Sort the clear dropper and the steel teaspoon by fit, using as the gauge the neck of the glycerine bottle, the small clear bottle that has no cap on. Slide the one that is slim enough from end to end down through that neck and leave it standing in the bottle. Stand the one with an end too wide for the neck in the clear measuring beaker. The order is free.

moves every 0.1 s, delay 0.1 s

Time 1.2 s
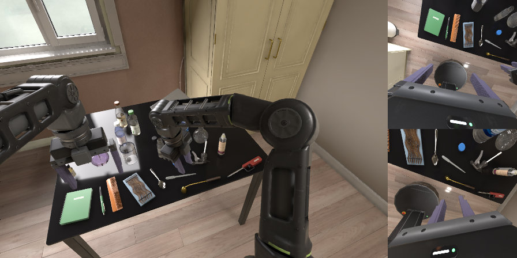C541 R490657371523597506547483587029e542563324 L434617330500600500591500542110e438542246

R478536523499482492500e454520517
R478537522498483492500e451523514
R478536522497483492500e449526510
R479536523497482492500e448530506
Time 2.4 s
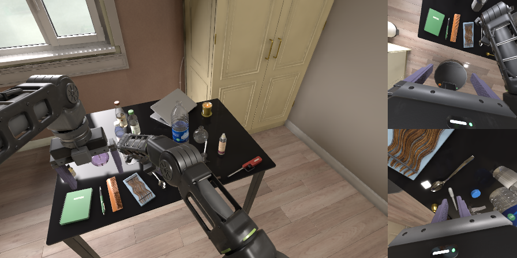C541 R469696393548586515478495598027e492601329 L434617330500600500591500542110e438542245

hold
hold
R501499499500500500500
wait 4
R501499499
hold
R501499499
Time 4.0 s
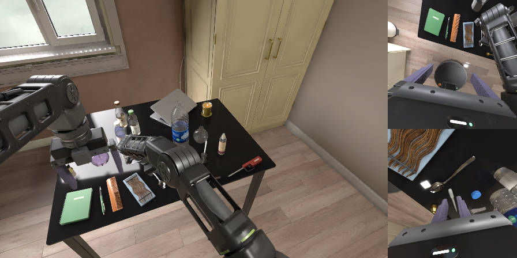C541 R470699393548586515478495597027e492602329 L434617330500600500591500542110e438542246

R503517500
R502513500
R502509500
R502505499
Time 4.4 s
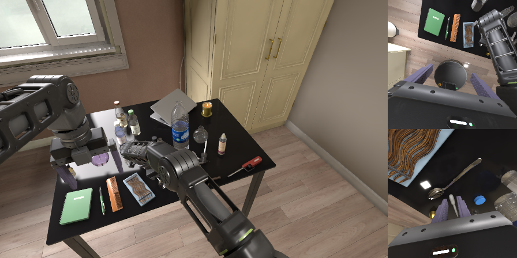C541 R471705393548586515478495597027e491606330 L434617330500600500591500542110e438542245

R501502499
hold
hold
R501499499500500500483
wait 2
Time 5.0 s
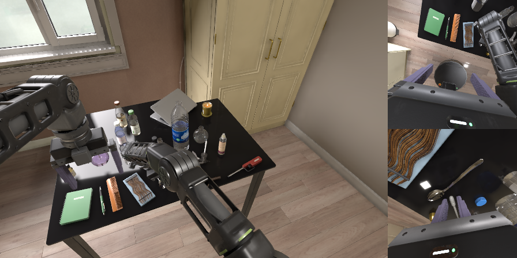C541 R471706393548586515478495597027e491607330 L434617330500600500591500542110e438542245

hold
hold
hold
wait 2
R500490501500502503500
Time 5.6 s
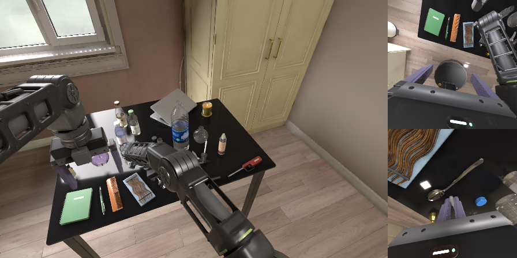C541 R471706393548586515478495597012e491607330 L434617330500600500591500542110e438542245

R499480503500504506500
R497474505503507511500
R496472508505511516500
R495468511506515520500
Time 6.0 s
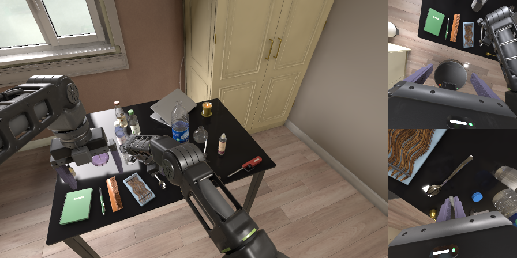C541 R470697395538591515487490599012e498594331 L434617330500600500591500542110e438542245

R494466513507517522500
R493463516507517523500
R492461518506517522500
R492460519506517521500
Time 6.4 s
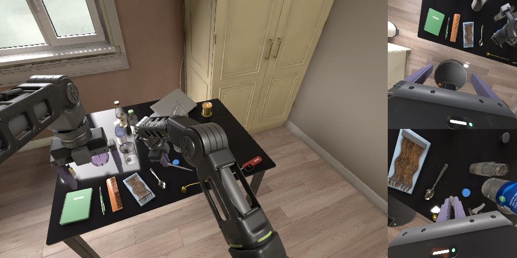C541 R467682402510598518517480597012e512579331 L434617330500600500591500542110e438542245

R492459521507517520500
R492458522508517520500
R492458523510518519500
R492459524511518519500
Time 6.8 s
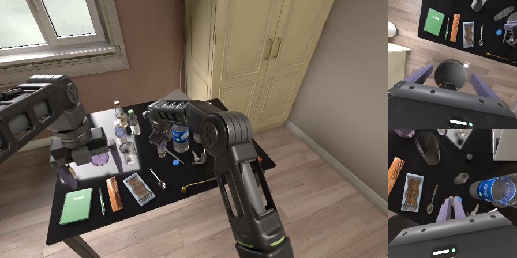C541 R463664412487595530548480585012e521569327 L434617330500600500591500542110e438542245

R491461523512517518500
R493464523513517518500
R493466522515517519500
R494471521515517519500
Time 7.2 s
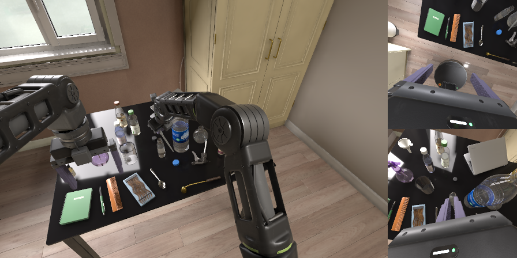C541 R460648422472581552574484565012e523561321 L434617330500600500591500542110e438542246

R493477518514516520500
R495483513512513518500
R497489509510509514500
R498495506507506510500
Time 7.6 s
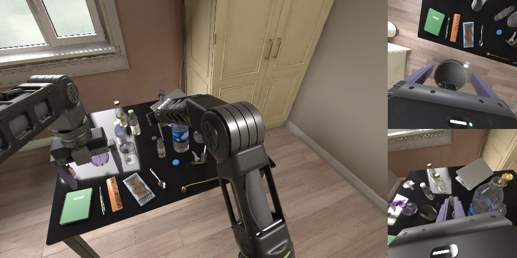C541 R457639430466561572589496546012e513558313 L434617330500600500591500542110e438542246

R499498503505503506500
R500500501
R500501500501501500500
hold
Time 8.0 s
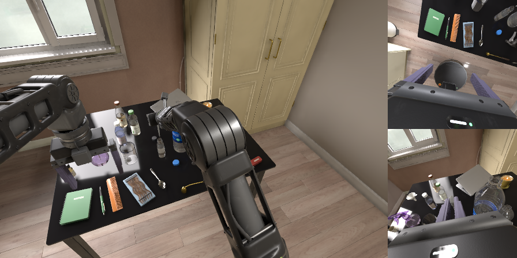C541 R457639431465554577591501542012e508559311 L434617330500600500591500542110e438542246

hold
hold
hold
R500503498
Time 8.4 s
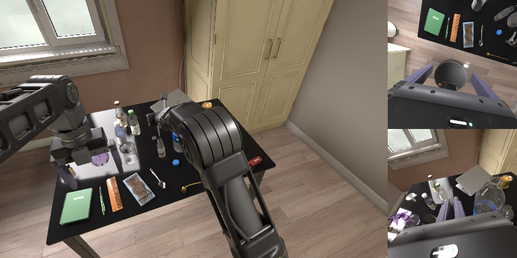C541 R456639431465553577591500541012e508559311 L434617330500600500591500542110e438542246

R499506497
R499508497499499499500
R500509498
R501511499
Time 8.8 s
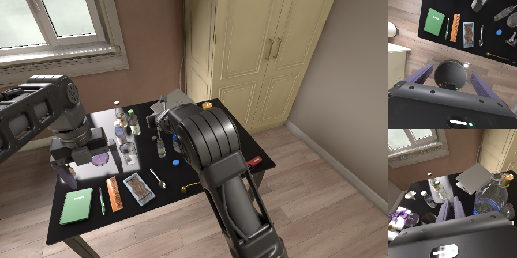C541 R456643431465554576591500542012e507560312 L434617330500600500591500542110e438542246

R500515499
R500519499
R501523499
R501528499
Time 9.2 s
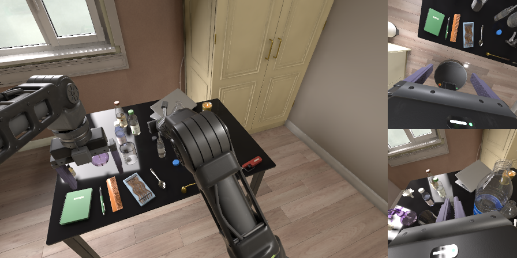C541 R456651431465555576591500542012e503564314 L434617330500600500591500542110e438542246

R500530499
R500529499
R501527499
R501524499
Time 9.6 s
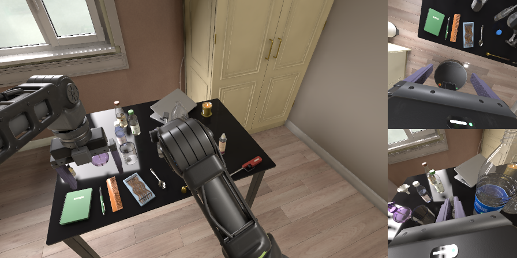C541 R456664431465554576591500542012e497572317 L434617330500600500591500542110e438542246

R501521499
R500516499
R501511499
R501506499
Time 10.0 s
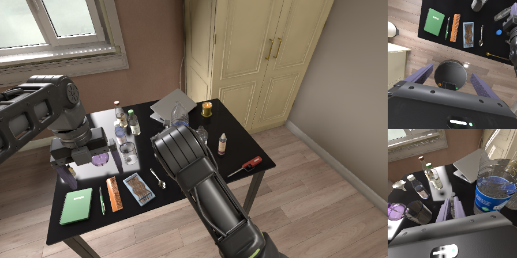C541 R456672431465554576591500542012e494577319 L434617330500600500591500542110e438542245

R500502499
R500500499
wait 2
R500499499500500500515
hold
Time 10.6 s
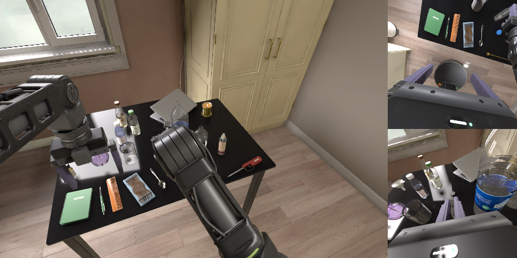C541 R456673431465554576591500542012e494578319 L434617330500600500591500542110e438542246

hold
hold
hold
hold
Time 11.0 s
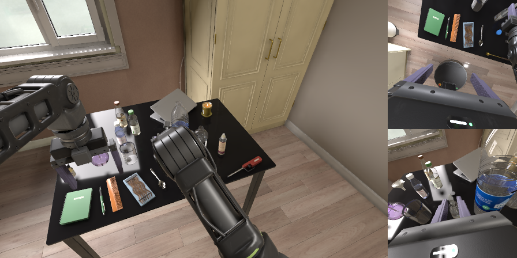C541 R456673431465555576591500542027e494578319 L434617330500600500591500542110e438542246

hold
hold
R501499499
hold
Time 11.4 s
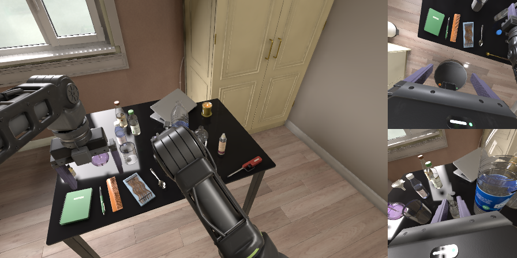C541 R456673431465555576591500542027e494577319 L434617330500600500591500542110e438542246

hold
R503492494
R505485489e501486490
R507480482499500499500e505479486
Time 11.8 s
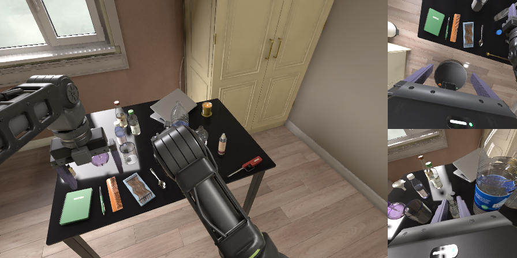C541 R458670428465554576591500542027e494574316 L434617330500600500591500542110e438542245

R507481477496499497500e513474486
R504498475488498493500
R499516475481497489500
R496526477479496487500
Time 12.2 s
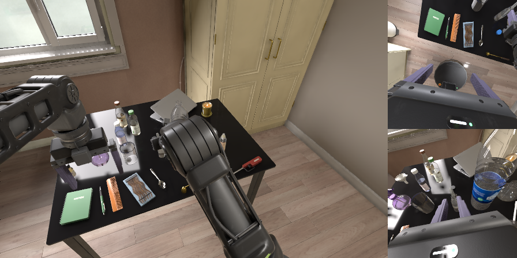C541 R459670418469569565590498545027e504566316 L434617330500600500591500542110e438542246

R493530477480495487500
R490531477480495487500
R488532477479495488500
R487532477478495489500
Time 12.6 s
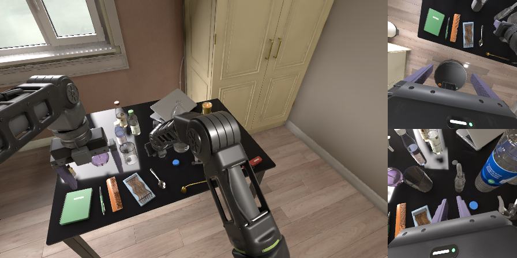C541 R455684409482590539585495552027e511574328 L434617330500600500591500542110e438542246

R488530478478495489500
R490524482481495491500
R493517487485496493500
R497511492490498496500
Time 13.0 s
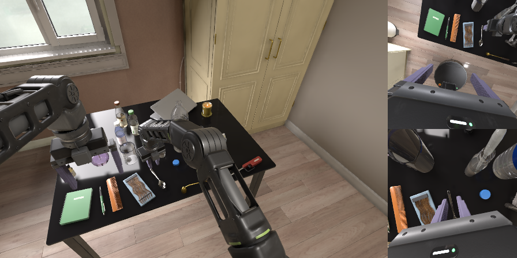C541 R450695401494599511581499559027e505593335 L434617330500600500591500542110e438542245

R499508495495499498500
R500504497
hold
R500499500
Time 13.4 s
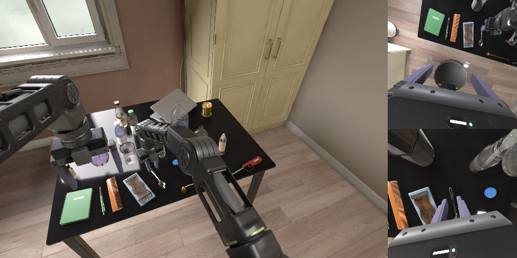C541 R450697400495600506580500560027e504598335 L434617330500600500591500542110e438542245

hold
hold
hold
R500509499
R500518499
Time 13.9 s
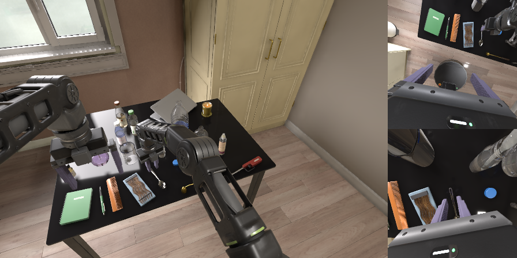C541 R450697400495600506580500560027e503599336 L434617330500600500591500542110e438542245

R500520500500501499500
R500516500
R500511499
R501507500
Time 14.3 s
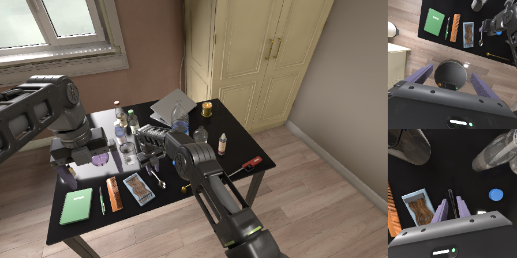C541 R449706400496600506581499559027e501605336 L434617330500600500591500542110e438542245

R501504499
hold
R500500499
hold
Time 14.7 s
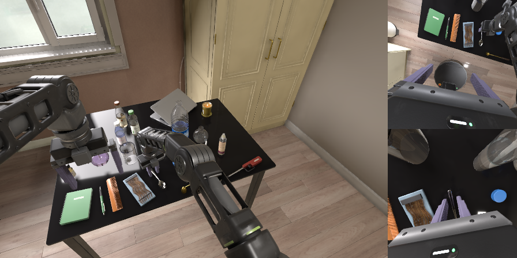C541 R449707401496600506581499559027e501606336 L434617330500600500591500542110e438542245

hold
R500500499500500500473
hold
hold
hold
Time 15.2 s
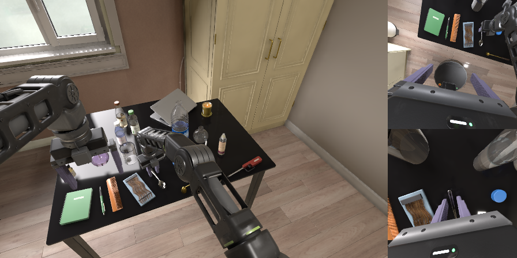C541 R449707401496600506581500559026e501607336 L434617330500600500591500542110e438542246

hold
R502500500500500500500
hold
hold
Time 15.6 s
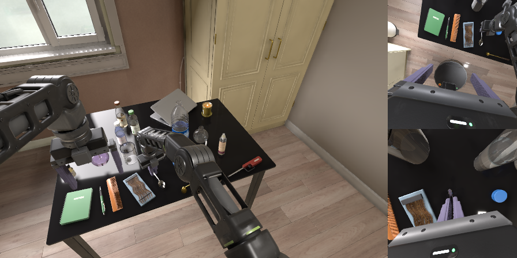C541 R449707401496600505581500559008e501607336 L434617330500600500591500542110e438542245

hold
hold
R499491500500500502500
R496481502500500505500
R490472504502499511500
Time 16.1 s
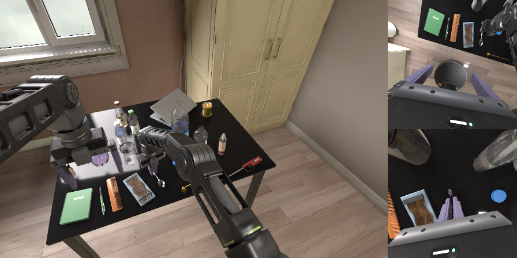C541 R448704401493600506581503559008e503604336 L434617330500600500591500542110e438542245

R485468507504499517500
R481463510507499521500
R478460513508499522500
R475458514510499521500
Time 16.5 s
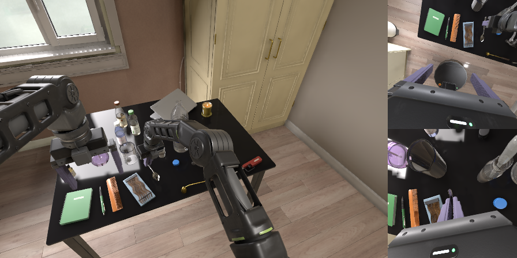C541 R440689406465592514576520562008e515590338 L434617330500600500591500542110e438542245

R474458516511499520500
R473458518513500518500
R473459519515501516500
R473461519518503514500
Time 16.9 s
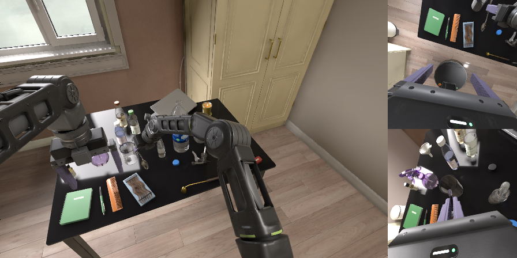C541 R428671413441575530570527566008e523585338 L434617330500600500591500542110e438542245

R474462520520504512500
R475466520522505510500
R477469519524506509500
R479474517525507509500
